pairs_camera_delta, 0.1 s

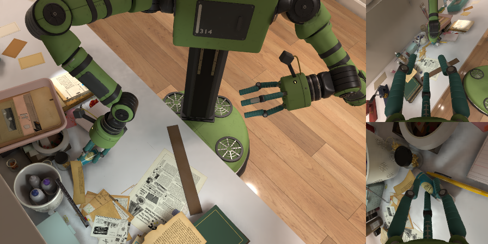R -282 99 1087, -56 61 56, -17 -75 64, 33. L 155 -47 887, -96 22 19, -9 -86 51, 53. Camera 1024, 6 -52 -85

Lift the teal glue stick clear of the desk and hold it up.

R: position x=-2 y=-20 z=-4 grip=-33 | L: position x=-9 y=-6 z=+1 rotation rx=-1.6 ry=+1.4 rz=-0.1
